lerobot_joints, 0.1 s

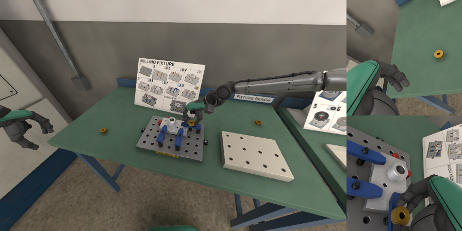R joints 121 42 -131 101 113 -29 -10, 524 -103 86, -1 0 -100, 60 80 -1, 22, tips 14 28 124, 24 66 125, 5 65 125, -10 40 58, -21 40 53. L joints 135 115 -114 132 68 -77 30, 377 420 171, 0 0 -100, -98 -18 0, 50, tips 15 -15 125, 23 -79 126, 6 -79 125, -10 -40 66, -21 -39 60. Torso joints 270. Base. Head -2 35. Camera 130 -3 472, 75 -2 -66, -3 -100 0
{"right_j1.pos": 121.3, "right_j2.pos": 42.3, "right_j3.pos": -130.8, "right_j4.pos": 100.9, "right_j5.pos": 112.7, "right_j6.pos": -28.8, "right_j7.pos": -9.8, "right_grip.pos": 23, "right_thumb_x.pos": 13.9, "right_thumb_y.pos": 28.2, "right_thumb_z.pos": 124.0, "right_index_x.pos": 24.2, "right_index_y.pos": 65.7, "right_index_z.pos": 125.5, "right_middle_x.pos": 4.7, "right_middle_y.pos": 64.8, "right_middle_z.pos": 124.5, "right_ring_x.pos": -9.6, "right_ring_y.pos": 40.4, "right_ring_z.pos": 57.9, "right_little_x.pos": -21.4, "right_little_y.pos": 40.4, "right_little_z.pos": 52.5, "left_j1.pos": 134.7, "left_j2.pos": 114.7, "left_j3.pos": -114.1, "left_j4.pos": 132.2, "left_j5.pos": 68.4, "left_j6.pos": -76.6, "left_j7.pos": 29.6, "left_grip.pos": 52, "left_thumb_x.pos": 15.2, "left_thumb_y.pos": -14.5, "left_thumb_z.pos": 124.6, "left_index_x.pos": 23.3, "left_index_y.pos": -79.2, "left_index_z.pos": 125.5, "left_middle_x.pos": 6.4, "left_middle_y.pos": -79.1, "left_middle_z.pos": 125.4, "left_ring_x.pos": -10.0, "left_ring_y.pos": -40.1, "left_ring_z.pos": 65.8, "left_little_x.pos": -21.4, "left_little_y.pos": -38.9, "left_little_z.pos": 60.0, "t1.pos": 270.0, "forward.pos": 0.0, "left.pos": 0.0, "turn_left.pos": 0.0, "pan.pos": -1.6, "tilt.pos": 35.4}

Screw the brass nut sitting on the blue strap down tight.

{"right_j1.pos": 132.3, "right_j2.pos": 33.8, "right_j3.pos": -144.5, "right_j4.pos": 105.6, "right_j5.pos": 99.5, "right_j6.pos": -19.7, "right_j7.pos": 22.9, "right_grip.pos": 7, "right_thumb_x.pos": 20.3, "right_thumb_y.pos": 67.1, "right_thumb_z.pos": 105.4, "right_index_x.pos": 20.2, "right_index_y.pos": 41.2, "right_index_z.pos": 115.8, "right_middle_x.pos": 5.5, "right_middle_y.pos": 46.9, "right_middle_z.pos": 116.3, "right_ring_x.pos": -9.6, "right_ring_y.pos": 41.4, "right_ring_z.pos": 56.5, "right_little_x.pos": -21.3, "right_little_y.pos": 40.9, "right_little_z.pos": 51.5, "left_j1.pos": 134.7, "left_j2.pos": 114.6, "left_j3.pos": -114.1, "left_j4.pos": 132.1, "left_j5.pos": 68.4, "left_j6.pos": -76.6, "left_j7.pos": 29.5, "left_grip.pos": 52, "left_thumb_x.pos": 15.3, "left_thumb_y.pos": -14.4, "left_thumb_z.pos": 124.5, "left_index_x.pos": 23.3, "left_index_y.pos": -79.4, "left_index_z.pos": 125.6, "left_middle_x.pos": 6.3, "left_middle_y.pos": -79.9, "left_middle_z.pos": 125.8, "left_ring_x.pos": -10.0, "left_ring_y.pos": -40.2, "left_ring_z.pos": 65.9, "left_little_x.pos": -21.2, "left_little_y.pos": -38.9, "left_little_z.pos": 60.0, "t1.pos": 269.5, "forward.pos": 0.1, "left.pos": 0.0, "turn_left.pos": 0.0, "pan.pos": -1.6, "tilt.pos": 35.5}
